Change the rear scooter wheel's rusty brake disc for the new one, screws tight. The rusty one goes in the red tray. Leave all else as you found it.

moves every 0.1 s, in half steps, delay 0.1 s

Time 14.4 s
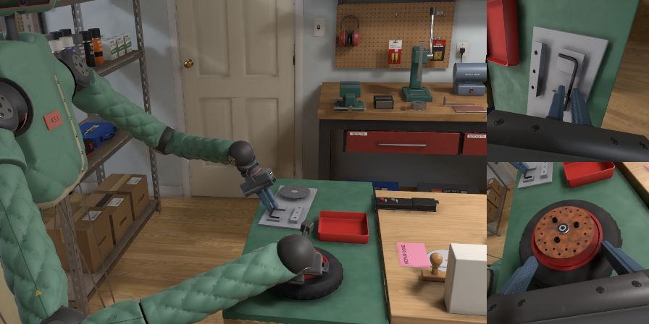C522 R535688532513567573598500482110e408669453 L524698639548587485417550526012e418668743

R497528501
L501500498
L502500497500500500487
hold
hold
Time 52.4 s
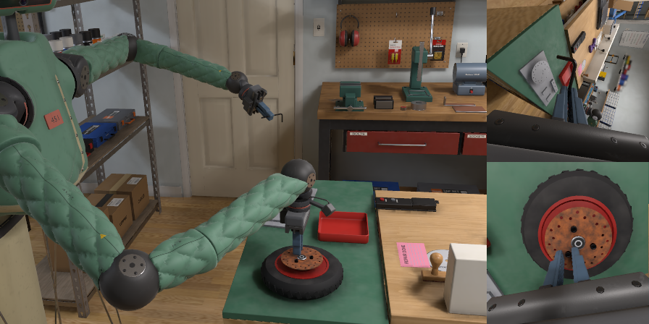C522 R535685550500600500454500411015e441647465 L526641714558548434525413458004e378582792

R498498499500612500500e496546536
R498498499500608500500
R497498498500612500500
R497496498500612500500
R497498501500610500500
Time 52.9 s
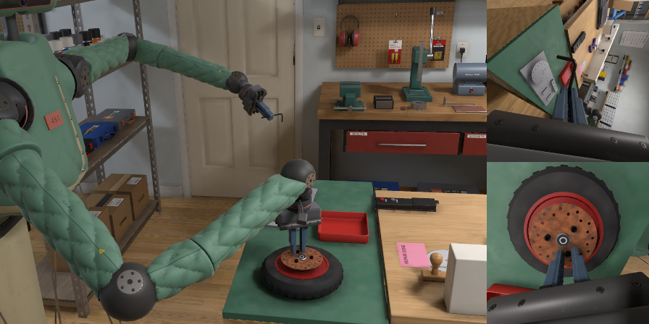C522 R535684549500600501400500496015e438659472 L526640714558548434525413458004e378581792

R498498499500606500500e494544549
R499498497500568500500
R497498498500524500500
hold
R497498498498500499485
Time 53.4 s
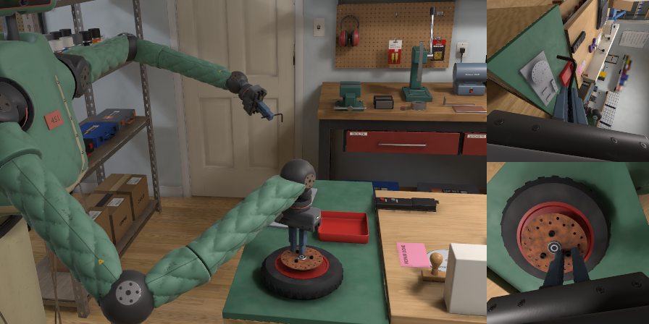C522 R535684550500600501416500555015e436665477 L526641714558548434525413458004e378581792

R498498499
hold
hold
R498498499502494501500
R498498499500458500500
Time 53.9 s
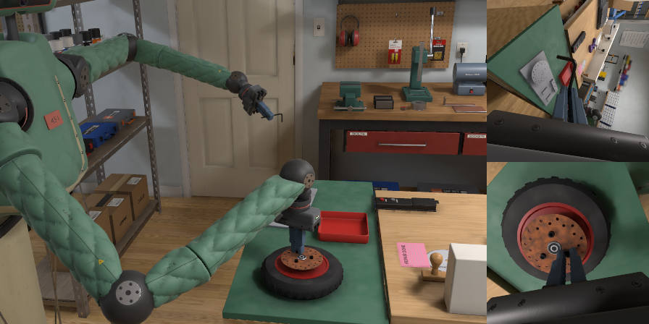C522 R535685549500600500416500555009e436665477 L526640714558548434525413458004e378582792

R498496499501414498500e522450467
R498496499501392498500e528428454
R498498499500390500500
R498498499498390499500
R498498499498390499500
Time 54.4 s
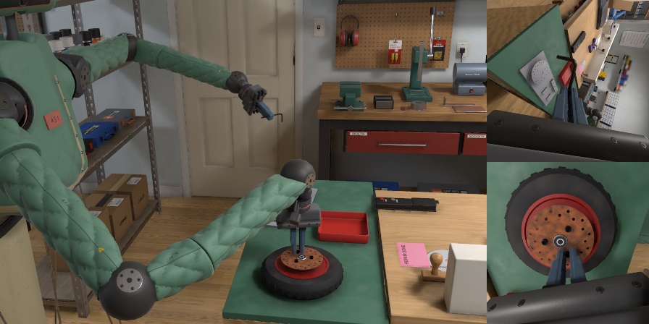C522 R535684549500600501401500484009e440653468 L526640714558548434525413458004e378582792

R498498499500392500500
R497498498500388500500
R497498498501388498500
R497498498500388500500
R497498498500392500500
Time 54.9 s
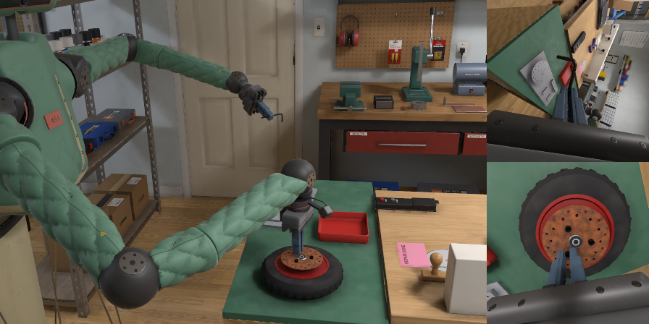C522 R535684550500600500475500403009e444640461 L526641714558548434525413458004e378582792

R497498498500390500500
R497498498500390500500
R497498498500390500500
R497498498498390499500
R497498498498388499500
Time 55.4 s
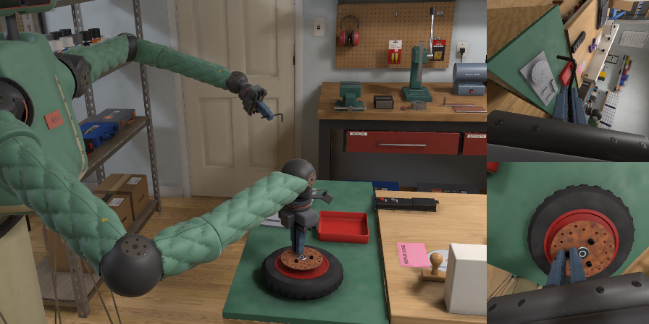C522 R535684550500600500571500429009e446631458 L526641714558548434525413458004e378582792

R497498498500390500500
R498498496500390500500
R498498496500392500500
R498498496500390500500
R498498496498390499500
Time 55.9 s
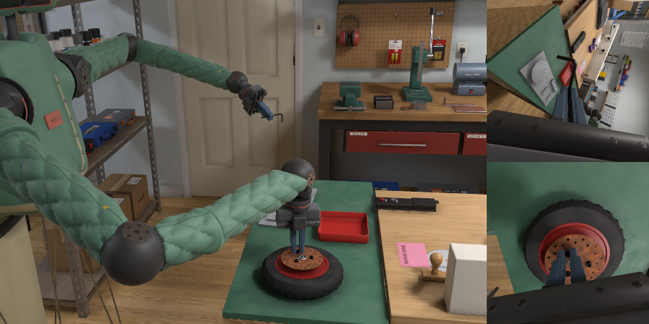C522 R535684550500600500597499525009e448623456 L526641714558548434525413458004e378582792

R498498496498390499500
R499498497500390500500
R499498497500388500500
R499498497498390499500
R499498497498392499500
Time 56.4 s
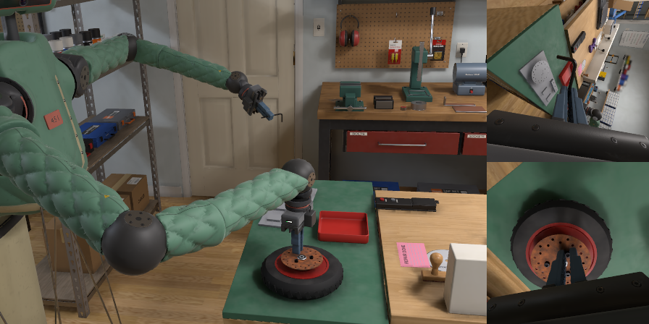C522 R535684550500600501536499593009e449618455 L526640714558548434525413458004e378582792

R499498497498390499500
R499498497498396499500
R499498497500432500500
R498498499500474500500
hold
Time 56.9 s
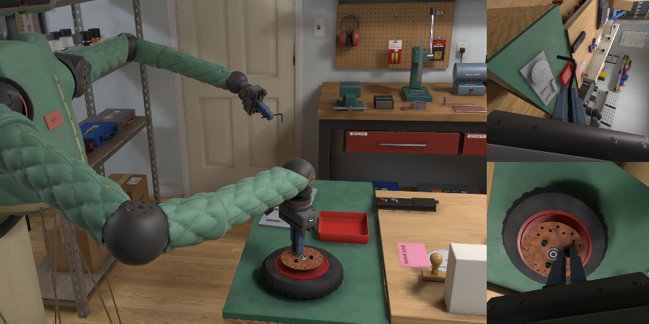C522 R535684550500600500447500585009e450613455 L526641714558548434525413458004e378582792

hold
R498498499501502498510
R498498499501502498506
hold
hold
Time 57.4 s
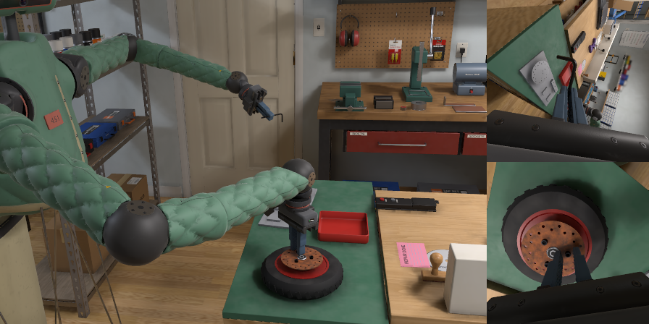C522 R535684550500600501447500585016e450614455 L526641714558548434525413458004e378582792

R497496498500504500500
R498496496500542500500
R498496499500586500500
R498498499500604500500
R498498499500608500500
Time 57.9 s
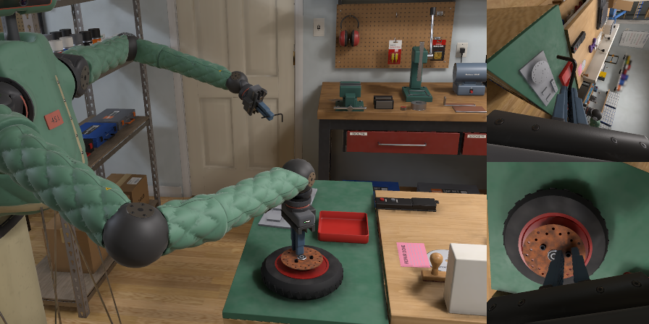C522 R535684550500600500487500599015e450616455 L526640714558548434525413458004e378581792

R497498498500610500500
R497496498501610498500
R497498498501610498500
R498498499500612500500
R498498499502612501500
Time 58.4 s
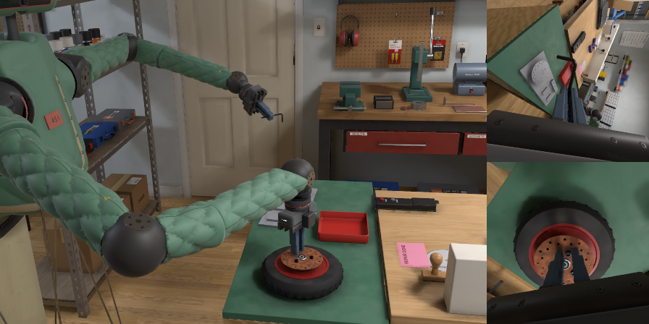C522 R535684549501600500571499570015e448621456 L526641714558548434525413458004e378581792

R498498499502610501500
R498498499500608500500e499534519
R498496499500612500500
R497498498500612500500
R497498498500610500500
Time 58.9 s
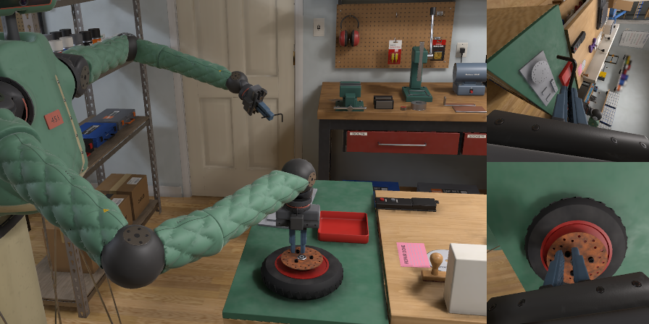C522 R535684550500600500593500463015e446629458 L526641714558548434525413458004e378582792

R497498498500612500500
R497498498500612500500
R498498499498610499500
R498498499498610499500
R497498501500610500500
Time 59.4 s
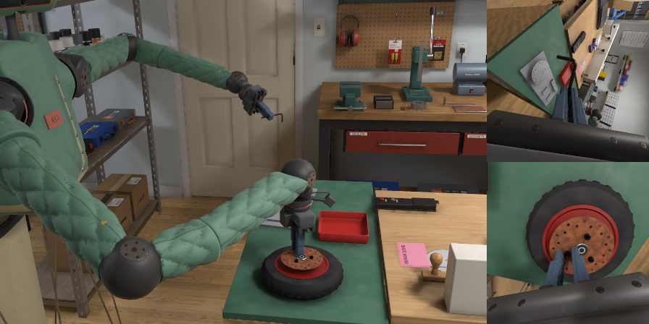C522 R535684550500600500514500401015e444637461 L526640714558548434525413458004e378582792

R498496499501610498500
R497498498500610500500
R497498498500610500500e497542529
R498498499500610500500
R498498499500610500500
